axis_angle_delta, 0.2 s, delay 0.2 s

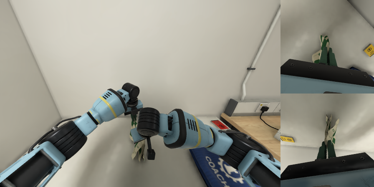R 475 -13 1047, 45 6 -89, -36 92 -12, 7. L 614 40 1046, 13 -5 -99, 36 -93 9, 4. Base. Head 0 25. Camera 147 0 1441, 91 0 -42, 0 -100 0

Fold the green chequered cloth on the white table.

right position: 1.9 -1.1 0.6; rotation: -0.41 -0.10 0.91 13.3; gripper: 0.5
left position: 0.1 1.3 0.5; rotation: -0.47 -0.03 0.88 13.2; gripper: 0.0
base: 0.0 0.0 0.0
head: 0.0 0.1
